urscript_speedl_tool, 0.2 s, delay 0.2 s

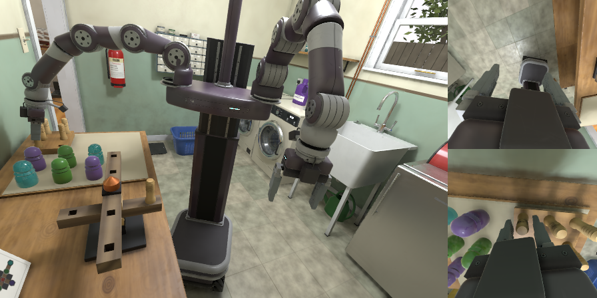R -728 455 794, -16 98 -13, -63 0 77, 43. L 218 312 397, 0 100 0, -100 0 10, 94. Base. Camera 1351, 7 45 89, 99 -15 0

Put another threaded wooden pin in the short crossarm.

speedl(in_tool([-0.001, -0.001, 0.003, 0.00, 0.00, 0.00]), a=5) # right
rq_move(253) # right
speedl(in_tool([0.000, 0.000, 0.000, 0.00, 0.00, 0.00]), a=5) # left
rq_move(0) # left
set_base([0.000, 0.000, 0.00])
